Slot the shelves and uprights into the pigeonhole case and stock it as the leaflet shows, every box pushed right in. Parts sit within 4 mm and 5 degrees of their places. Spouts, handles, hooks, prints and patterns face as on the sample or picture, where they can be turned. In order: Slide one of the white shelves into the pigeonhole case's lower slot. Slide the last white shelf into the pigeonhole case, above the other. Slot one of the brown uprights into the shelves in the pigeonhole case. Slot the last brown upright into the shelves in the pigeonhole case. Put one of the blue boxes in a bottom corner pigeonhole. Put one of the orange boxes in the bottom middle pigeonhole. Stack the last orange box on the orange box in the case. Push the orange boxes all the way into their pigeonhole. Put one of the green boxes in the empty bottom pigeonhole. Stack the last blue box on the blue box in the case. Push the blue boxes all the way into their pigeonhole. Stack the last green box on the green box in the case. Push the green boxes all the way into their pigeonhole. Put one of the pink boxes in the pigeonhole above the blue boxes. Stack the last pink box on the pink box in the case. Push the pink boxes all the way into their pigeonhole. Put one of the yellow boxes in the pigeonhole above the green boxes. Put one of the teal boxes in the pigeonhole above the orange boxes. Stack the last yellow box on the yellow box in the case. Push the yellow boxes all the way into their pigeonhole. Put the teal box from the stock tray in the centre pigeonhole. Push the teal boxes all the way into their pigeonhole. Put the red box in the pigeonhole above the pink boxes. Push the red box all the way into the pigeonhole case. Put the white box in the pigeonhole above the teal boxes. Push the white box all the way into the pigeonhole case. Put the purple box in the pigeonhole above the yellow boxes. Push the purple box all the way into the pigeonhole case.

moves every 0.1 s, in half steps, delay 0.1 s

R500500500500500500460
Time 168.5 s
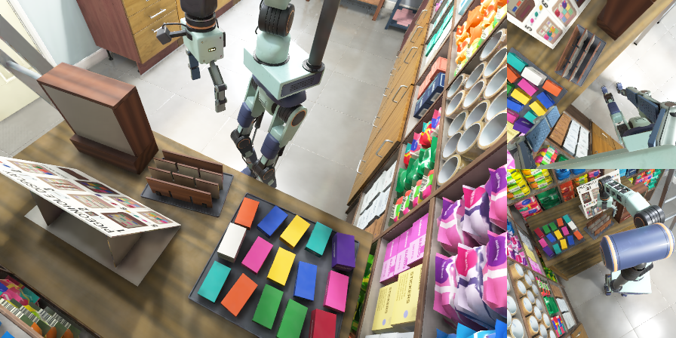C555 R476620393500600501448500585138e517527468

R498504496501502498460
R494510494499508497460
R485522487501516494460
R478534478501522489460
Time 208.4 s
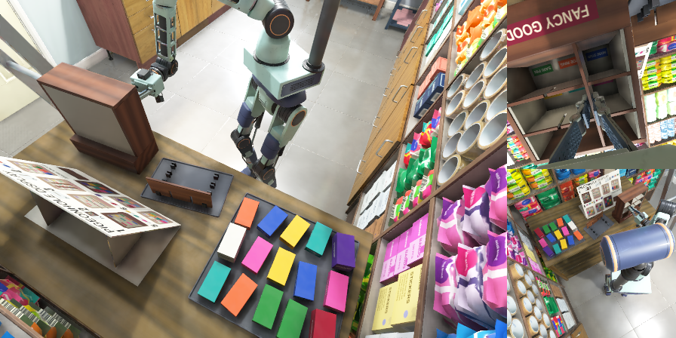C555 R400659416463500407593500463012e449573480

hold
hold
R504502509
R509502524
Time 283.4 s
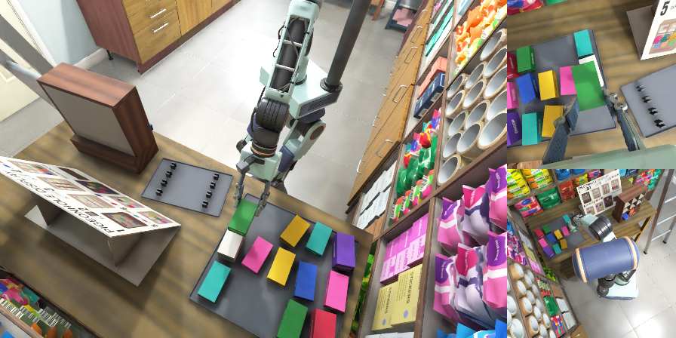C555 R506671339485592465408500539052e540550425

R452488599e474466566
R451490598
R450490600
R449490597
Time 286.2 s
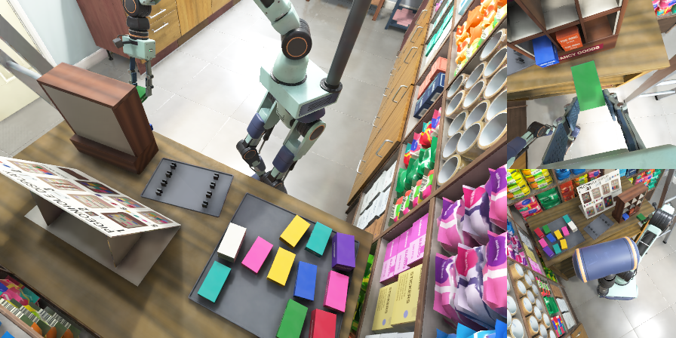C555 R399674461488593465407502536052e484558480

R412514461
R439508454
R467502461499500502500
R488498477
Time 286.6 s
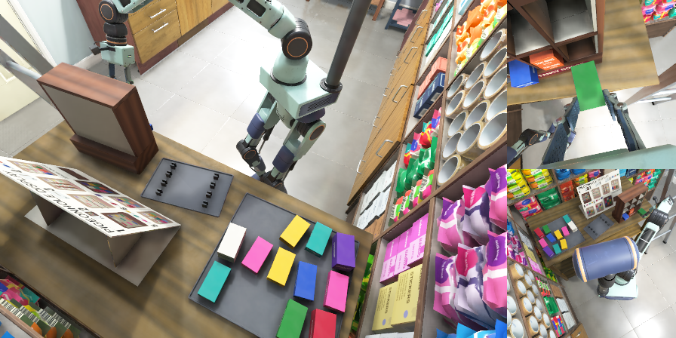C555 R383677454488593465407501536052e472572477

hold
hold
hold
hold
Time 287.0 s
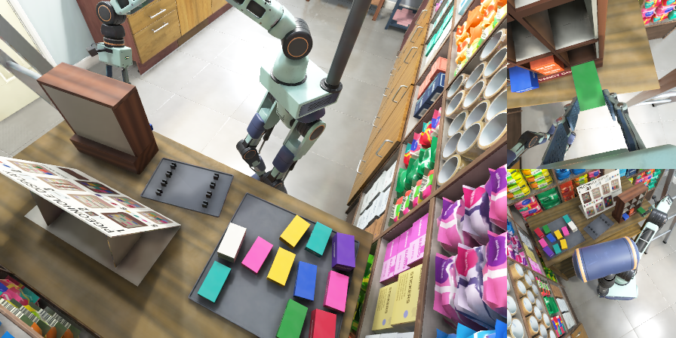C555 R382677453487593465407501536052e471574476

hold
hold
R495502488
R492504474
R485504457
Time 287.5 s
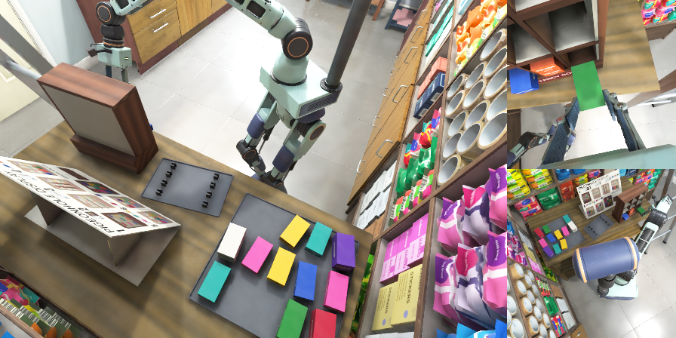C555 R382677451487593465407501536052e471574476

R480500447
R476500440
R479502440500502500500
R483504453
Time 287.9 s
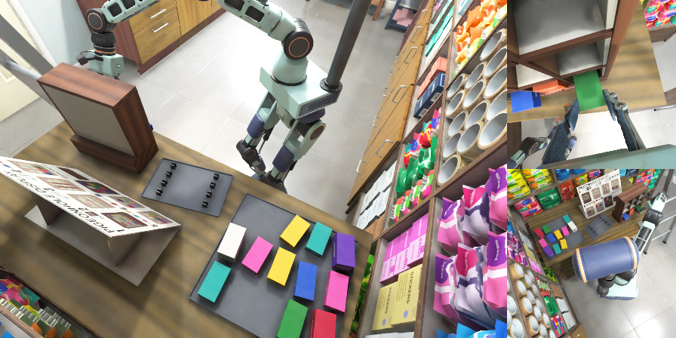C555 R377677439487593465407501536052e469579470

R489506471
R495508485
R498508496
hold
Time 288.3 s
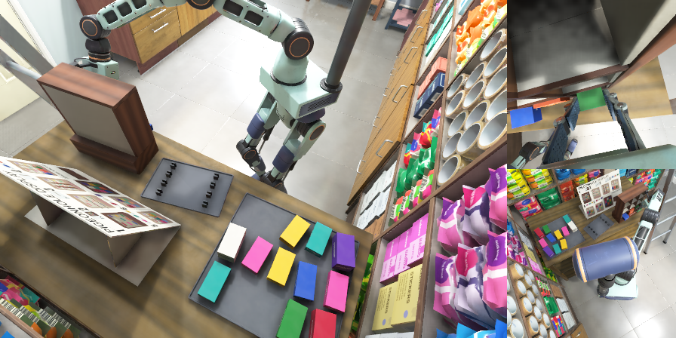C555 R375679434487593465407501537052e467583466

R499502502
hold
hold
R500500500500500500515
hold
